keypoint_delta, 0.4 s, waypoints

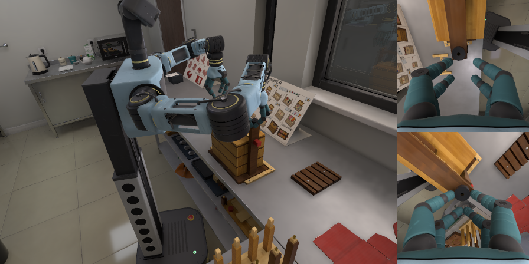R 176 451 737, 0 100 0, 93 0 -37, 25, tips 18 -21 130, 19 20 131, -19 8 131, -19 -7 131. L 53 429 997, 0 100 0, -92 0 -39, 34, tips 19 25 131, 19 -25 131, -19 -25 131, -19 25 131. Base. Camera 753, -5 54 84, 100 9 0

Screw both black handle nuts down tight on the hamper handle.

R498484498485499507515499494t501493501i500507500m500519500r500480500 L439479536494499499503500503t500500500i500500500m500500500r500500500 B500500500
